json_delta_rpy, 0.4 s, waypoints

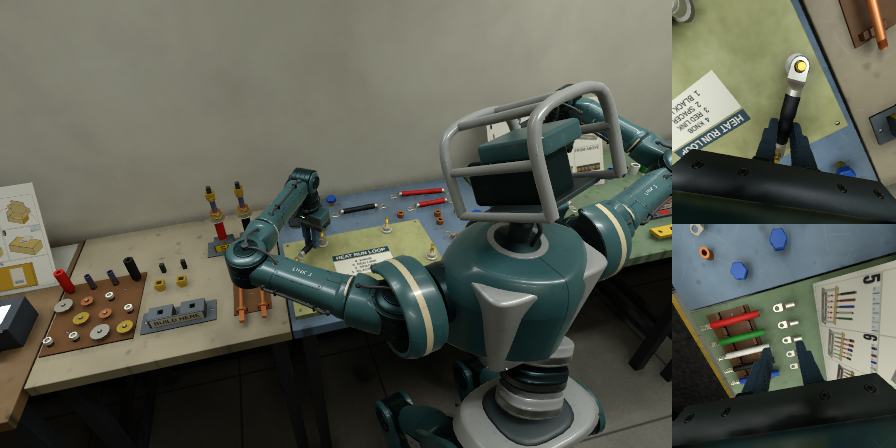R 374 -450 185, 1 0 -100, 98 -20 1, 33. L 497 246 65, 0 0 -100, 82 57 0, 18. Base. Camera -362 482 822, 74 -27 -62, -38 -92 -6

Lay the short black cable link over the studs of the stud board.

{"right": {"position": {"x": -0.1, "y": -0.1, "z": 0.1}}, "left": {"position": {"x": -0.1, "y": 0.0, "z": -10.8}, "grip": 0.08}, "base": {"forward": -0.1, "left": 0.0, "turn_left": 0.0}}
